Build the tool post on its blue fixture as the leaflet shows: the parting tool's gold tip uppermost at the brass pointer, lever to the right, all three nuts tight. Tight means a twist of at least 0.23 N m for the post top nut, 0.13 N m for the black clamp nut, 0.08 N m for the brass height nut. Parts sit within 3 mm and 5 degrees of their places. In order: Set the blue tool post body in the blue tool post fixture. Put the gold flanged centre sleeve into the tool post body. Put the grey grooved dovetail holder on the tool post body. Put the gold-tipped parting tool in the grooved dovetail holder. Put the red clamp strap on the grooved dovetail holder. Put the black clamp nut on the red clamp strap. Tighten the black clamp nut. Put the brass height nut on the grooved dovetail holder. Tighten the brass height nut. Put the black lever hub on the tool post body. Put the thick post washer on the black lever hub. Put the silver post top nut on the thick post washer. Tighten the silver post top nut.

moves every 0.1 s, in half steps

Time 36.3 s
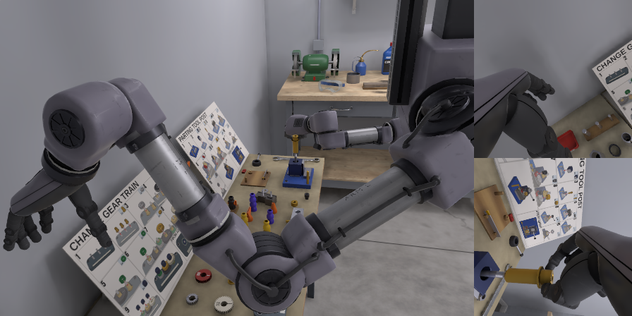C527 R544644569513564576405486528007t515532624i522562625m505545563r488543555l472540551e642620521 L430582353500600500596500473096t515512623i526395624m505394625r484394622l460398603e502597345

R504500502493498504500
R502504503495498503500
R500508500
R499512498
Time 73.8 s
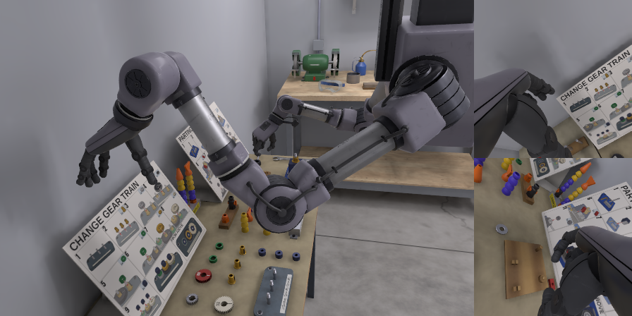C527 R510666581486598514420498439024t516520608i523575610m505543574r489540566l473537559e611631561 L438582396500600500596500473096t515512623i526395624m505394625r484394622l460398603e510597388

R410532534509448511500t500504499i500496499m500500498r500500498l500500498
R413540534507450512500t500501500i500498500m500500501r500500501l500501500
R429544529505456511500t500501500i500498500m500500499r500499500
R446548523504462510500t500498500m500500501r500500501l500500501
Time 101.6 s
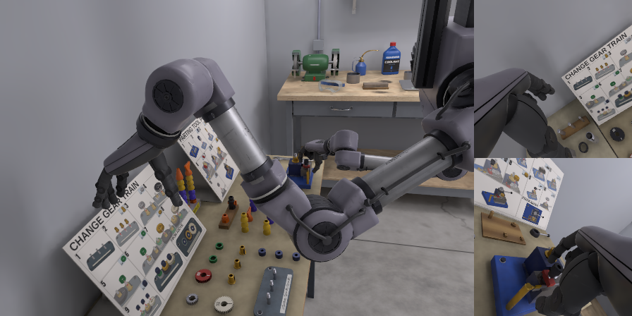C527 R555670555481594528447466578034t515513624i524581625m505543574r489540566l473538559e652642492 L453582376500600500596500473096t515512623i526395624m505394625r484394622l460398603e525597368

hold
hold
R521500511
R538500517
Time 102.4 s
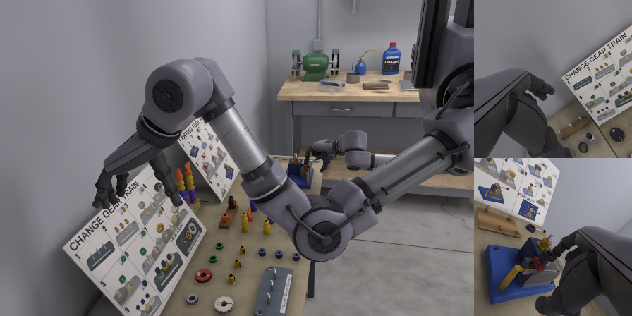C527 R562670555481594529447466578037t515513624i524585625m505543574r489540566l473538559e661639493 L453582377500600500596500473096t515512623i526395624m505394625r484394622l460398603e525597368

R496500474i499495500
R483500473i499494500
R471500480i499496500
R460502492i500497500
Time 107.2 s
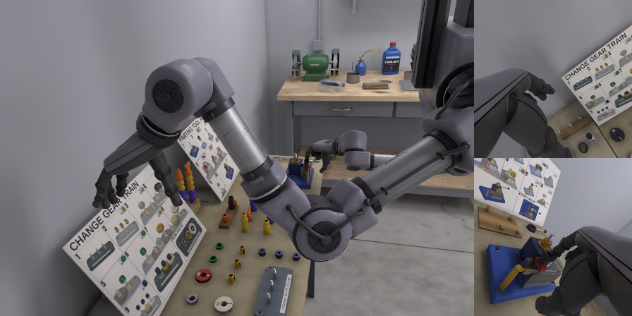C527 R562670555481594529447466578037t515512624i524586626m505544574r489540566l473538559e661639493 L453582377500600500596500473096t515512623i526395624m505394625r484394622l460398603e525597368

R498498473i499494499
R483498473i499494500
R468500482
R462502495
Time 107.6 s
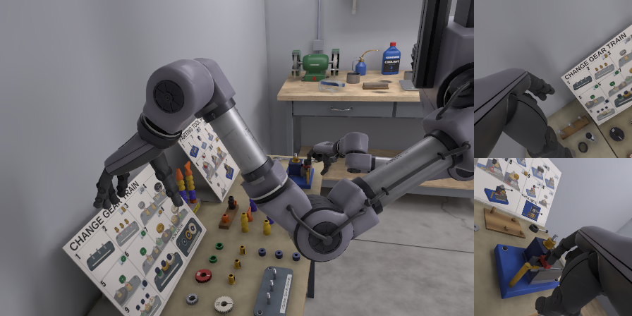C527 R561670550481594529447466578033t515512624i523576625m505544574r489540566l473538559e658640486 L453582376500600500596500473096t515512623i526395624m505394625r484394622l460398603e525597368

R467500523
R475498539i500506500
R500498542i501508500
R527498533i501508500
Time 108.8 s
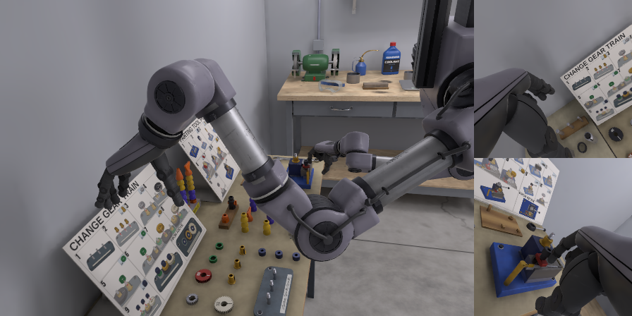C527 R562670551482594529448466578032t515512624i523576625m505544574r489540566l473538559e658639487 L453583377500600500596500473096t515512623i526395624m505394625r484394622l460398603e525597368

R456502513i500500501
R468500536i500504501
R484498531i500506501
R492500514i500507500
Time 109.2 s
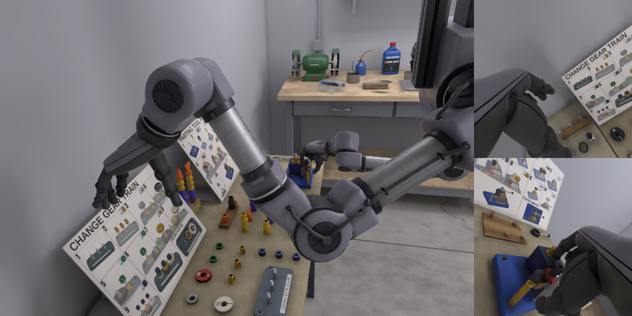C527 R555670555481594529447466577033t515513624i523577626m505544574r489540566l473538559e653642492 L453582376500600500596500473096t515512623i526395624m505394625r484394622l460398603e525597368

hold
hold
R518500510
R538500517
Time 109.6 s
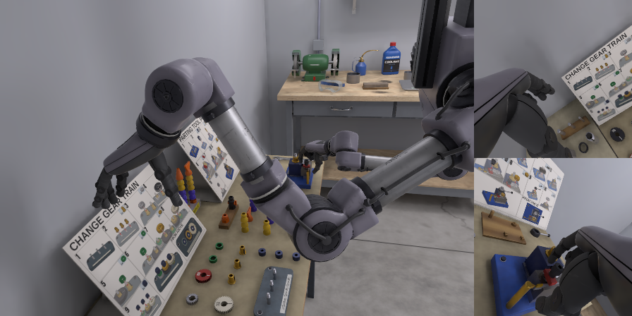C527 R556670556481594529447466577035t515513624i524581626m505544574r489540566l473538559e654641494 L452582376500600500596500473096t515512623i526395624m505394625r484394622l460398603e525597368

R541502506
R526500484
R513500471
R508500471i500497500
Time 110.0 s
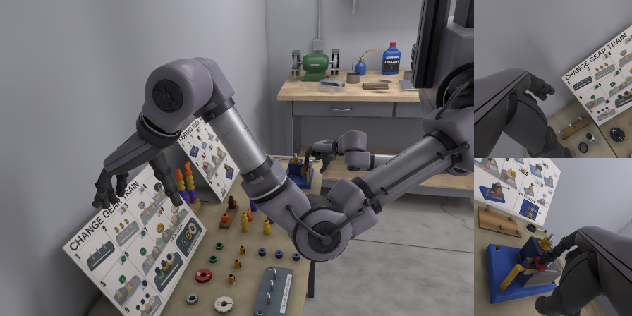C527 R562670555481594529447466578037t515513624i524586626m505544574r489540566l473538559e661639493 L453582377500600500596500473096t515512623i526395624m505394625r484394622l460398603e525597368

R498500473i499493500
R483500473i499491500
R469500479
R459502490i500496500
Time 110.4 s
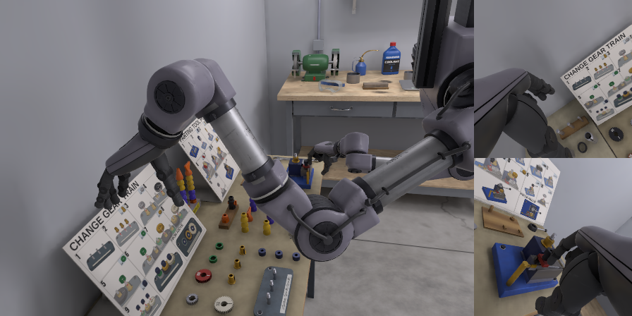C527 R561670551481594529448466578032t515512624i523575625m505544574r489540566l473538559e658640486 L453583377500600500596500473096t515512623i526395624m505394625r484394622l460398603e525597368

R461500517i500502500
R475500539i500504500
R502500541i500507500
R530500531i500506500
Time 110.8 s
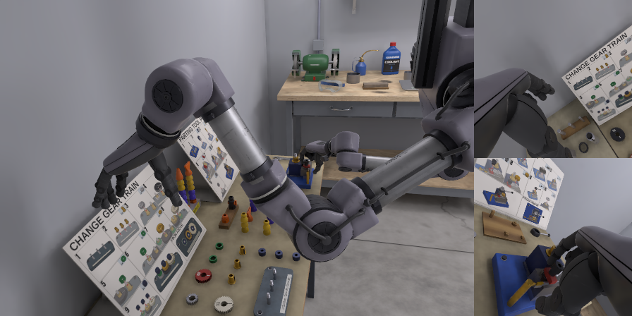C527 R556670556481594529447465577033t515513624i523578625m505544574r489540566l473538559e654641494 L452582376500600500596500473096t515512623i526395624m505394625r484394622l460398603e525597368

R538500505
R526500482i500501500
R514500473
R508502474i500497500
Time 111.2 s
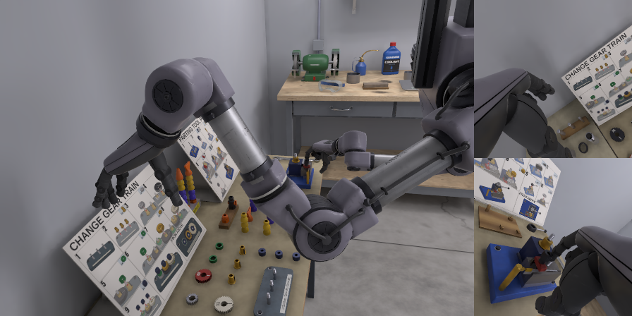C527 R562671555481594529447466578038t515512624i524587625m505544574r489540566l473538559e661639493 L453582377500600500596500473096t515512623i526395624m505394625r484394622l460398603e525597368

R497500472i499493500
R484500470i499491500
R470500478i499493500
R457502491i499494500
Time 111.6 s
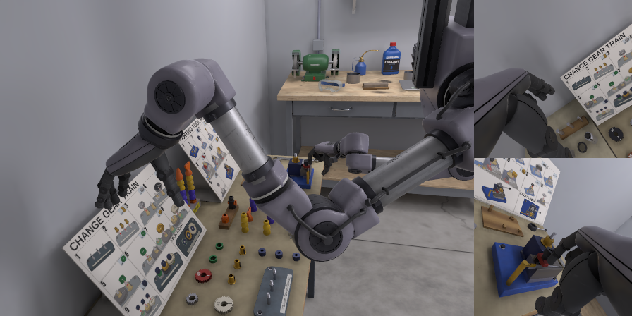C527 R562671551481594529448466578032t515512624i523576625m505544574r489540566l473538559e658640486 L453583377500600500596500473096t515512623i526395624m505394625r484394622l460398603e525597368

R461500517
R475500539i500503501
R503500540i500506501
R528500530i501507501
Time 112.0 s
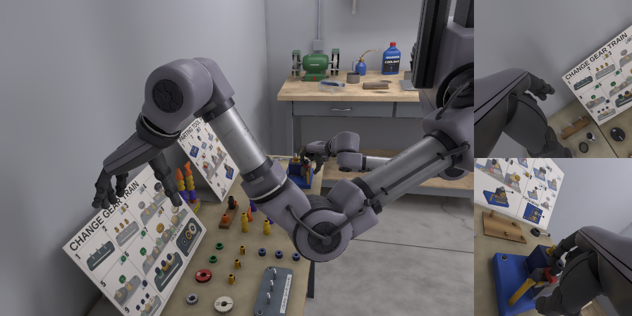C527 R556671555481594529447466577032t515513624i523576626m505544574r489540566l473538559e654641494 L453582376500600500596500473096t515512623i526395624m505394625r484394622l460398603e525597368

R536500506
R527500483i500502500
R514500473
R508500471i500497499
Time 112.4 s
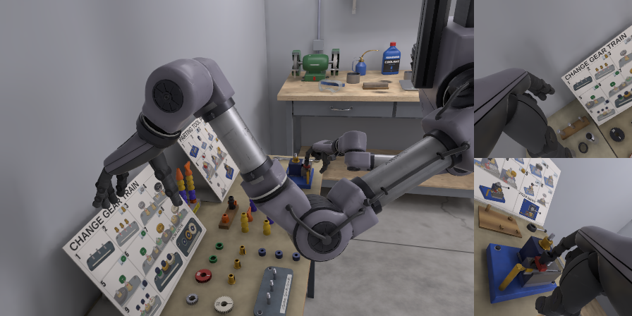C527 R562671555481594529447466578038t515512624i524587626m505544574r489540566l473538559e661639493 L453582377500600500596500473096t515512623i526395624m505394625r484394622l460398603e525597368

R498500473i499493499
R485500472i499491499
R469500479i499493500
R459500490
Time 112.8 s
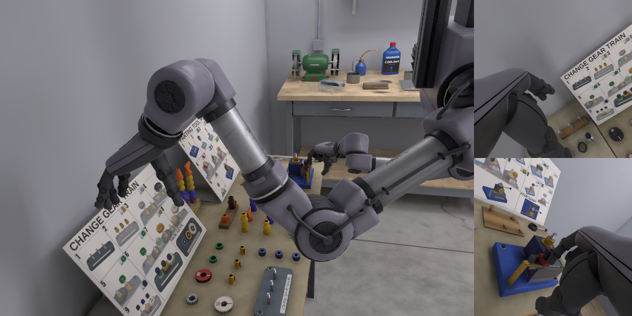C527 R561671551481594529448466578032t515512624i523575625m505544574r489540566l473538559e658640486 L453582377500600500596500473096t515512623i526395624m505394625r484394622l460398603e525597368

R462500518
R475500539i500503500
R502500538i500504500
R529500529i500505500
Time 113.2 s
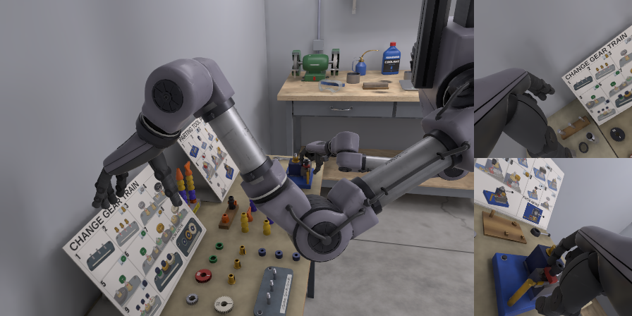C527 R556671556481594529447466577033t515513624i523579625m505544574r489540566l473538559e654641493 L452582376500600500596500473096t515512623i526395624m505394625r484394622l460398603e525597368

R538500505i500502500
R526500484
R514500473
R508500471
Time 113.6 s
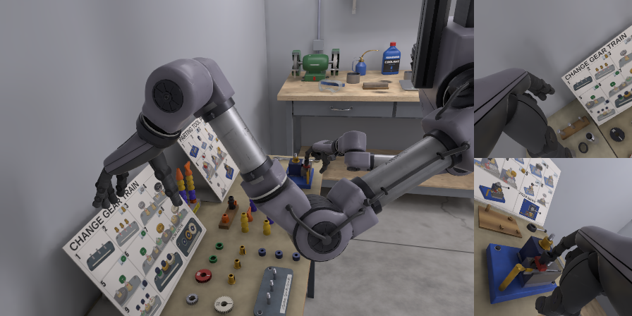C527 R562671555481594529447466578037t515513624i524586625m505544574r489540566l473538559e661639493 L453582377500600500596500473096t515512623i526395624m505394625r484394622l460398603e525597368

R498500471i499493500
R487500471i499489500
R473500479i499487500
R461500486i499487500
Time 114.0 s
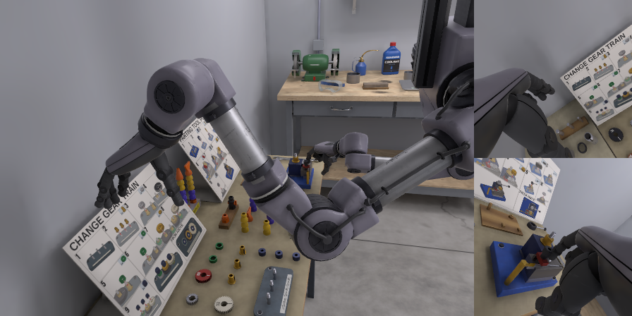C527 R563671552483594529448466579038t515512624i524588625m505544574r489540566l473538559e658640487 L453583377500600500596500473096t515512623i526395624m505394625r484394622l460398603e525597368

R453500503i499487500
R447502516497492502500i499489500
R450494519487484494500
R458484512479478485500i500503500
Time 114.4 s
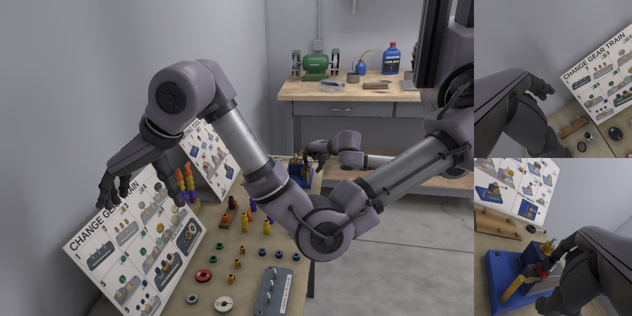C527 R556670556482595526448468579032t515513624i523575626m505544574r489540566l473538559e653642495 L453583376500600500596500473096t515512623i526395624m505394625r484394622l460398603e525597368

R483476510475478478500i500501500
R497474518475480478500i500506500
R493470519475482478500i500506500
R491472515478482479500i500505500
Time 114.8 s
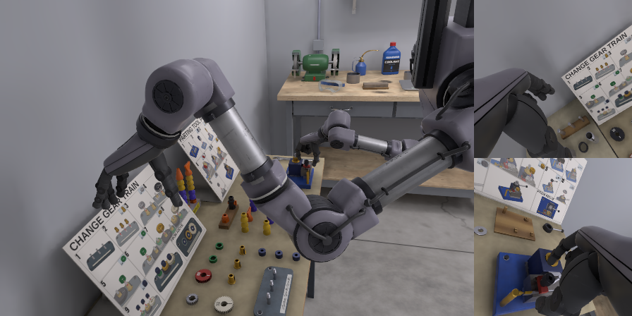C527 R554665558494600507433491574033t515512624i523578626m505544574r489540566l473538559e648641513 L453582376500600500596500473096t515512623i526395624m505394625r484394622l460398603e525597368

R495478508486474485500
R499480503494466494500
R501484502497464499500
R500486500498464501500
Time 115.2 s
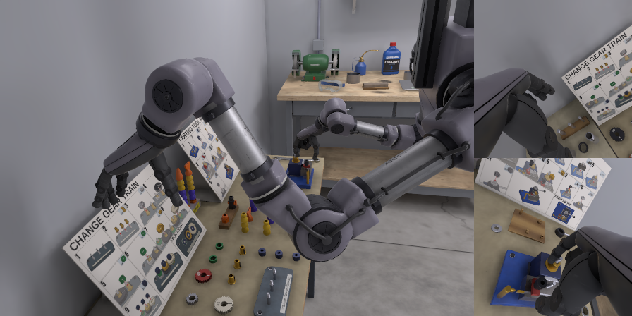C527 R554661559501600500419500558034t515513624i524580626m505544574r489540566l473538559e650635529 L453582376500600500596500473096t515512623i526395624m505394625r484394622l460398603e525597368

R500490500500476500500
hold
hold
hold
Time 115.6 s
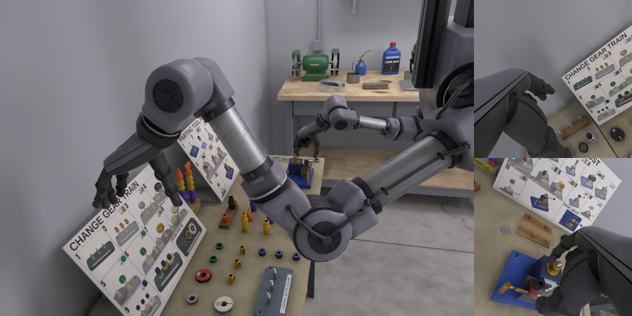C527 R553659559501600500413500549034t515513624i524581626m505544574r489540566l473538559e653631535 L453582376500600500596500473096t515512623i526395624m505394625r484394622l460398603e525597368

hold
Rt500497501i500504501m500500505
Rt500490501i501512501m500502521
Rt500482500i502516500m500523542
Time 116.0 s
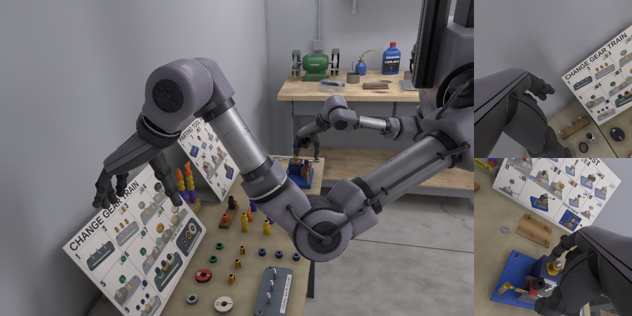C527 R554659559500600500413500549041t515509625i524586627m505543582r489540566l473538559e653631535 L453582376500600500596500473096t515512623i526395624m505394625r484394622l460398603e525597368

Rt501480498i502519498m500555544
Rt501485498i501513498m500553528
Ri501507498m500538507
Rm500517499
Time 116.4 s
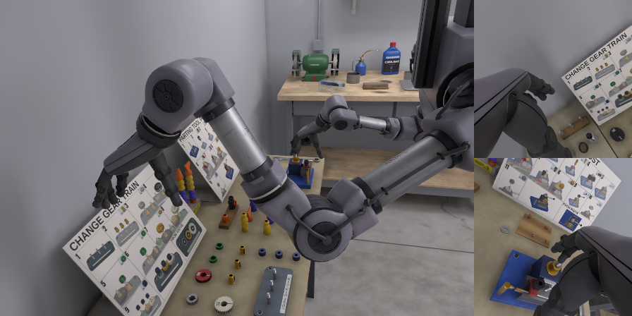C527 R554659559500600500413500549096t515488623i526605625m505599626r489540566l473538559e653631535 L453582376500600500596500473096t515512623i526395624m505394625r484394622l460398603e525597368

hold
Rm500503500
R500500500500498500500t500507502i500500499m500496501
R500502500500490500500t500511502i500497500m500492501
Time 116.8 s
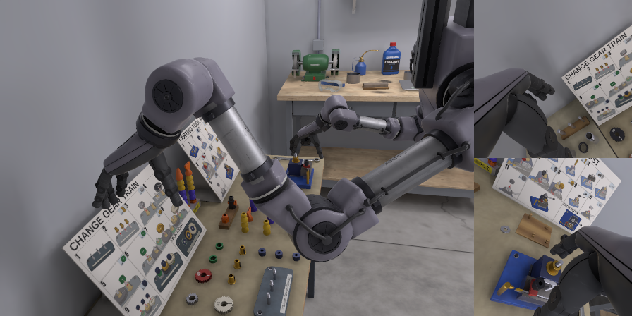C527 R554659559500600500413500549096t515489623i525600626m505605625r489540566l473538559e653631535 L453582376500600500596500473096t515512623i526395624m505394625r484394622l460398603e525597368

R500502500500482500500t500513501i499494499m500489500
R500504500498474501500t500512500i500495499m500489500
R500504500498470501500t499509499i500496498m500489499
R500504500500470500500t499509500i500495499m500489500
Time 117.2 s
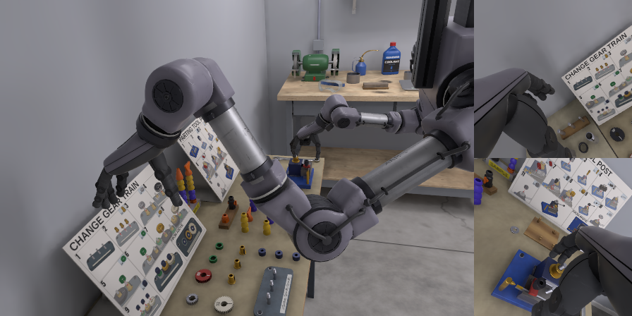C527 R554660559500600500406500534072t515505624i525592626m505591625r489540566l473538559e657625543 L453582376500600500596500473096t515512623i526395624m505394625r484394622l460398603e525597368

R500506500500468500500t500510500i499493500m500489500
R500506500498468501500t500511500i499490500m500489500
R501504502498468501500t500510500i499490500m500489500
R500506500500468500500t500509500i499489500m500489500
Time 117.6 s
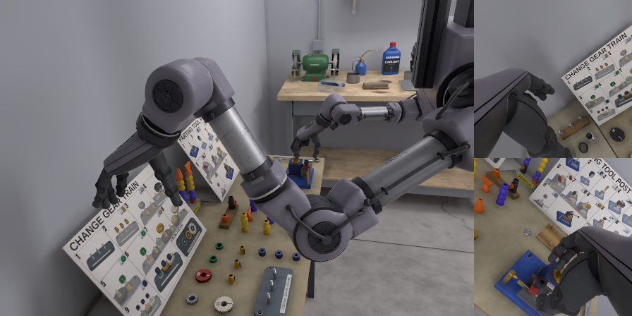C527 R554661559500600500401500514050t515516624i524583626m505579625r489540566l473538559e659616552 L453582376500600500596500473096t515512623i526395624m505394625r484394622l460398603e525597368

R500506500500466500500t500509500i499489500m500489500
R500506500498468501500t500509500i499489500m500495500
R501506502498468501500t500503500i499494500m500495500
R500506500500468500500t500503500i499495500
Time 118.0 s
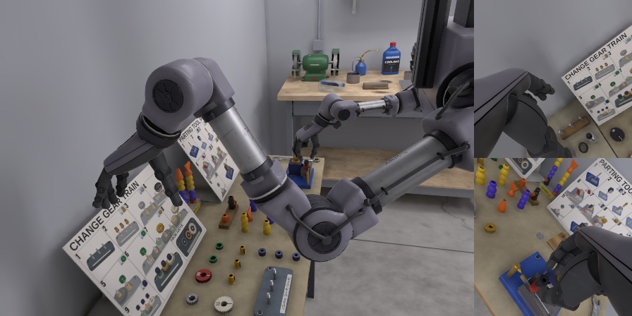C527 R554663559500600500401500488027t515527625i522569626m505567625r489540566l473538559e659610558 L453582376500600500596500473096t515512623i526395624m505394625r484394622l460398603e525597368

R497506499500466500500t500502499i500498499
R498506501500468500500t500500499i500499500
R500508500500468500500t500500499i500499500
R500508500500468500500t500504500i500497500m500498499r500500499
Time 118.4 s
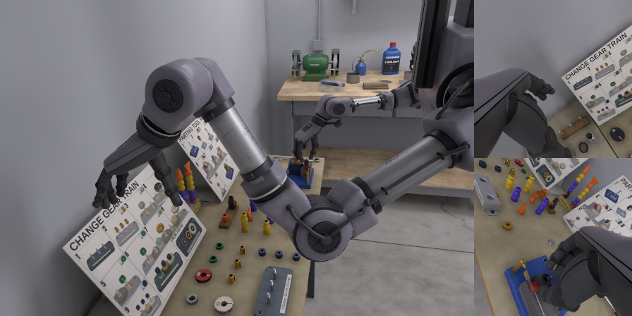C527 R554664559500600501407500464024t515527624i522567625m505565625r489540566l473538559e656608561 L453582376500600500596500473096t515512623i526395624m505394625r484394622l460398603e525597368

R500508500500468500500t501509499i500495499m500496499r500500497l500500498
R501508502499468498500t501511498i500495499m500495498
R501510502499470498500t500497501i500501501m500502501r500500501l500500501
R500508500500476500500i500502501
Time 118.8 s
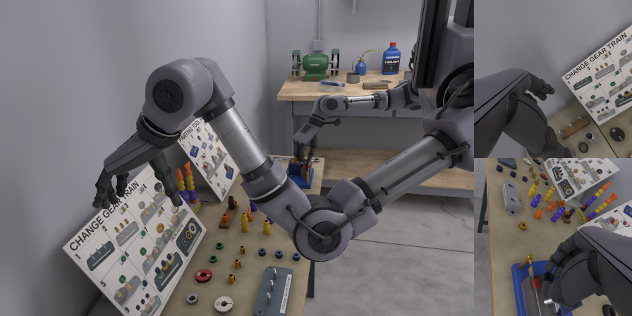C527 R554666559500600500417500444014t516534623i522564625m505561624r489540564l473538558e652609561 L453582376500600500596500473096t515512623i526395624m505394625r484394622l460398603e525597368

R501508497500484500500t499493501
Rt500497500m500501500r500500501
R498502501500498500500t500499500
Rt500501500
